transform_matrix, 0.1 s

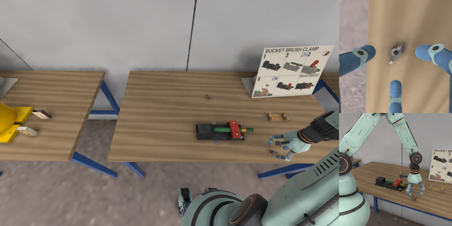R 248 -324 55, 0 0 -100, 94 -35 0, 59, tips 0 -37 147, 32 19 147, -33 19 147. Base. Camera 42 211 698, 54 0 -84, 0 -100 0
matrix: 0.354 0.935 0.000 0.248 0.935 -0.354 0.002 -0.324 0.002 -0.001 -1.000 0.055; gripper: 0.059; thumb: 0.000 -0.037 0.147; index: 0.032 0.019 0.147; middle: -0.033 0.019 0.147
base: 0.000 0.000 0.000

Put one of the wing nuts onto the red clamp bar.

matrix: 0.346 0.938 -0.009 0.251 0.938 -0.346 -0.007 -0.327 -0.009 -0.006 -1.000 0.034; gripper: 0.036; thumb: 0.000 -0.025 0.147; index: 0.021 0.013 0.147; middle: -0.022 0.012 0.147
